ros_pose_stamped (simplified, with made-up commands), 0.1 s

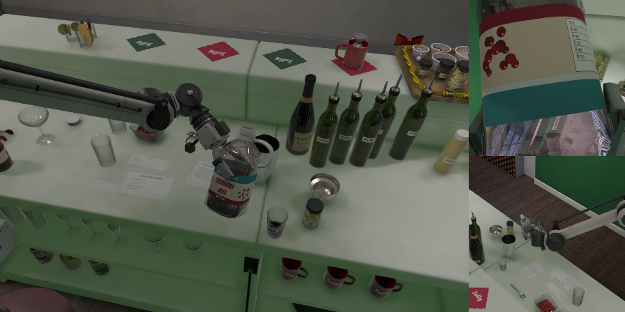R 783 392 172, 71 -50 -50, 23 84 -50, 113. Base. Camera 896 -229 853, -14 70 -70, 98 22 1
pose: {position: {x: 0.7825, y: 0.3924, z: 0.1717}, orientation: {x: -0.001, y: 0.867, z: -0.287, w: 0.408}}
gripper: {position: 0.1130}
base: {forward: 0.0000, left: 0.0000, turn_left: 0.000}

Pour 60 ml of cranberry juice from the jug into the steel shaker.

pose: {position: {x: 0.7945, y: 0.4054, z: 0.1701}, orientation: {x: -0.052, y: 0.836, z: -0.401, w: 0.372}}
gripper: {position: 0.0863}
